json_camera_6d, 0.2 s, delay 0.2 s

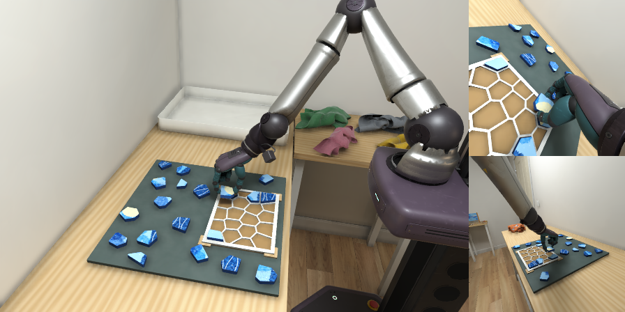R -22 99 966, -8 85 52, -99 -1 -13, 20, tips 15 22 124, 15 71 126, 7 44 68, -10 41 60, -22 40 55. Base. Camera 659, 5 -85 -53
{"arm": {"position": [-0.022, 0.099, 0.966], "rotation": [0.105, 0.527, -0.843, -0.991, -0.014, -0.133], "gripper": 0.020, "thumb": [0.015, 0.022, 0.124], "index": [0.015, 0.071, 0.126], "middle": [0.007, 0.044, 0.068], "ring": [-0.010, 0.041, 0.060], "little": [-0.022, 0.040, 0.055]}, "base": [0.000, 0.000, 0.000]}

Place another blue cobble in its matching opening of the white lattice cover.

{"arm": {"position": [-0.026, 0.116, 0.968], "rotation": [-0.052, 0.528, -0.848, -0.996, -0.092, 0.003], "gripper": 0.005, "thumb": [0.015, 0.029, 0.124], "index": [0.015, 0.064, 0.125], "middle": [0.007, 0.044, 0.068], "ring": [-0.011, 0.041, 0.060], "little": [-0.021, 0.040, 0.055]}, "base": [0.000, 0.000, 0.000]}
